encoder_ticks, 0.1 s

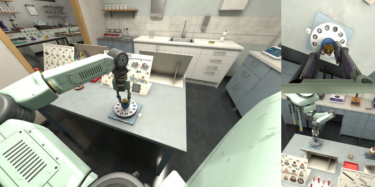R joints -33 111 77 111 65 94 -52, 612 -196 104, 0 0 -100, -48 -88 0, 38. Torso joints 613. Base. Head -34 40. Camera 226 -48 492, 63 -43 -64, -56 -83 0
1671,3313,2921,3306,2791,3119,1458,38,613,0,0,2048,1657,2505

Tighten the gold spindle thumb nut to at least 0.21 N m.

1670,3316,2923,3307,2790,3115,1136,38,613,0,0,2048,1657,2505
